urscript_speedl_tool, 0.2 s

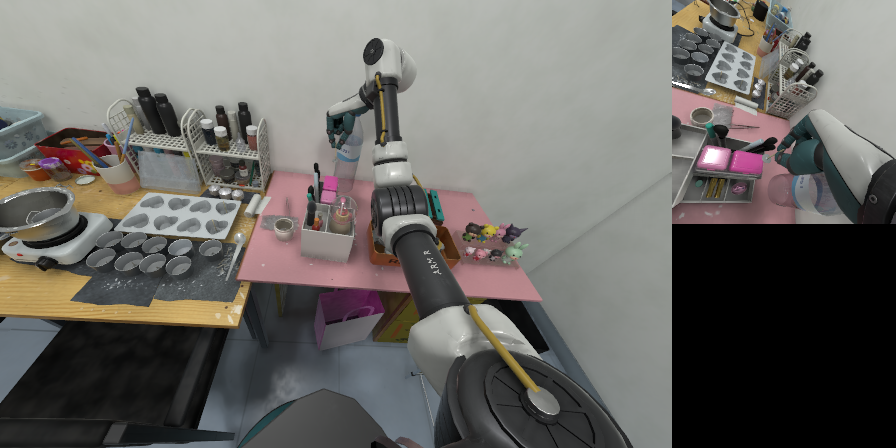R 43 299 603, -2 100 -3, -93 0 38, 0, tips 15 41 124, 16 54 126, 6 44 71, -10 41 63, -21 39 57. Base. Head -38 36. Camera 543, 10 72 69, 99 -13 0

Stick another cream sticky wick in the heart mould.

speedl(in_tool([0.108, 0.211, -0.005, 0.05, 0.00, -0.12]), a=5)
rq_move(255)
set_thumb([0.000, 0.000, 0.000])
set_index([0.000, 0.000, 0.000])
set_middle([0.000, 0.000, 0.000])
set_ring([0.000, 0.000, 0.000])
set_little([0.000, 0.000, 0.000])
set_base([0.000, 0.000, 0.00])
set_head([0.00, 0.00])
